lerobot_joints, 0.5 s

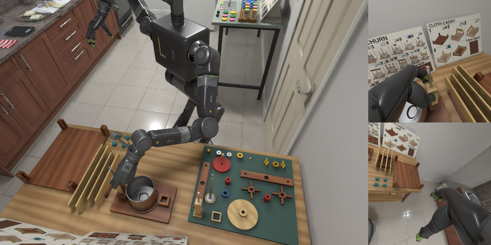R joints 40 115 -3 138 107 -72 44, 272 -318 437, 0 0 -100, 100 0 0, 96, tips 15 -12 123, 21 106 124, 4 106 125, -13 107 122, -28 104 102. L joints 40 35 -24 85 30 -66 63, 626 300 178, 28 -40 -87, -82 -58 1, 20, tips 15 -28 124, 23 -63 125, 7 -63 125, -10 -42 56, -22 -42 51. Torso joints 372. Base. Camera 696 861 1042, -42 -52 -74, -74 67 -4
{"right_j1.pos": 40.3, "right_j2.pos": 114.8, "right_j3.pos": -3.4, "right_j4.pos": 138.4, "right_j5.pos": 107.2, "right_j6.pos": -71.8, "right_j7.pos": 44.2, "right_grip.pos": 100, "right_thumb_x.pos": 14.9, "right_thumb_y.pos": -12.0, "right_thumb_z.pos": 123.1, "right_index_x.pos": 21.1, "right_index_y.pos": 105.6, "right_index_z.pos": 124.2, "right_middle_x.pos": 4.0, "right_middle_y.pos": 106.3, "right_middle_z.pos": 125.3, "right_ring_x.pos": -12.5, "right_ring_y.pos": 106.7, "right_ring_z.pos": 121.6, "right_little_x.pos": -28.2, "right_little_y.pos": 104.4, "right_little_z.pos": 102.2, "left_j1.pos": 39.5, "left_j2.pos": 34.8, "left_j3.pos": -24.3, "left_j4.pos": 84.6, "left_j5.pos": 29.7, "left_j6.pos": -66.5, "left_j7.pos": 63.2, "left_grip.pos": 21, "left_thumb_x.pos": 15.2, "left_thumb_y.pos": -27.6, "left_thumb_z.pos": 124.0, "left_index_x.pos": 23.4, "left_index_y.pos": -62.7, "left_index_z.pos": 125.5, "left_middle_x.pos": 6.7, "left_middle_y.pos": -62.7, "left_middle_z.pos": 125.2, "left_ring_x.pos": -10.4, "left_ring_y.pos": -42.1, "left_ring_z.pos": 56.0, "left_little_x.pos": -22.1, "left_little_y.pos": -42.1, "left_little_z.pos": 50.9, "t1.pos": 372.2, "forward.pos": 0.0, "left.pos": 0.0, "turn_left.pos": 0.0}

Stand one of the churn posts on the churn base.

{"right_j1.pos": 40.3, "right_j2.pos": 114.8, "right_j3.pos": -3.4, "right_j4.pos": 138.4, "right_j5.pos": 107.2, "right_j6.pos": -71.8, "right_j7.pos": 44.2, "right_grip.pos": 100, "right_thumb_x.pos": 14.9, "right_thumb_y.pos": -12.0, "right_thumb_z.pos": 123.1, "right_index_x.pos": 21.1, "right_index_y.pos": 105.6, "right_index_z.pos": 124.3, "right_middle_x.pos": 3.9, "right_middle_y.pos": 106.3, "right_middle_z.pos": 125.3, "right_ring_x.pos": -12.6, "right_ring_y.pos": 106.7, "right_ring_z.pos": 121.6, "right_little_x.pos": -28.2, "right_little_y.pos": 104.3, "right_little_z.pos": 102.2, "left_j1.pos": 38.4, "left_j2.pos": 34.4, "left_j3.pos": -24.3, "left_j4.pos": 83.7, "left_j5.pos": 29.1, "left_j6.pos": -64.6, "left_j7.pos": 63.1, "left_grip.pos": 6, "left_thumb_x.pos": 18.0, "left_thumb_y.pos": -53.7, "left_thumb_z.pos": 114.3, "left_index_x.pos": 21.3, "left_index_y.pos": -48.0, "left_index_z.pos": 120.4, "left_middle_x.pos": 5.2, "left_middle_y.pos": -48.1, "left_middle_z.pos": 118.9, "left_ring_x.pos": -10.1, "left_ring_y.pos": -41.9, "left_ring_z.pos": 56.1, "left_little_x.pos": -21.6, "left_little_y.pos": -41.8, "left_little_z.pos": 50.9, "t1.pos": 372.2, "forward.pos": -0.1, "left.pos": 0.1, "turn_left.pos": 0.0}
